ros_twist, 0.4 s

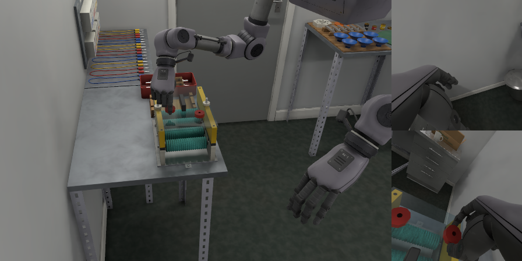R 423 -223 192, 0 0 -100, 52 85 0, 15, tips 13 26 124, 22 68 125, 5 43 71, -11 40 63, -27 38 56. L 355 388 285, 0 0 -100, -100 0 0, 96, tips 15 12 123, 26 -105 124, 5 -106 125, -16 -106 122, -40 -102 103. Base. Camera 840 729 836, -39 -71 -58, -88 47 2

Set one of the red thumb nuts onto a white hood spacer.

right_twist: {linear: {x: 0.016, y: -0.101, z: 0.010}, angular: {x: 0.01, y: 0.01, z: 0.60}}
right_gripper: {position: 0.000}
right_thumb: {thumb_x: 0.000, thumb_y: 0.000, thumb_z: 0.000}
right_index: {index_x: 0.000, index_y: -0.003, index_z: 0.000}
right_middle: {middle_x: 0.000, middle_y: 0.000, middle_z: -0.007}
right_ring: {ring_x: 0.000, ring_y: 0.001, ring_z: -0.007}
right_little: {little_x: 0.000, little_y: -0.001, little_z: -0.007}
left_twist: {linear: {x: 0.000, y: 0.000, z: 0.000}, angular: {x: 0.00, y: 0.00, z: 0.00}}
left_gripper: {position: 0.096}
left_thumb: {thumb_x: 0.000, thumb_y: 0.000, thumb_z: 0.000}
left_index: {index_x: 0.000, index_y: 0.000, index_z: 0.000}
left_middle: {middle_x: 0.000, middle_y: 0.000, middle_z: 0.000}
left_ring: {ring_x: 0.000, ring_y: 0.000, ring_z: 0.000}
left_little: {little_x: 0.000, little_y: 0.000, little_z: 0.000}
cmd_vel: {linear: {x: 0.000, y: 0.000}, angular: {z: 0.000}}
